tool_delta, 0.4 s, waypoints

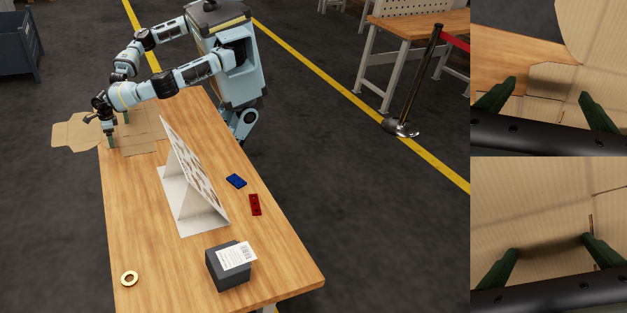R -549 995 1596, 0 100 0, -32 0 95, 104. L -558 973 1359, -2 100 6, -34 -6 94, 100. Base. Camera 1810, 2 62 79, 100 -3 0

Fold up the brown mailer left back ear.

R505476491498499499500 L501500500 B500500500
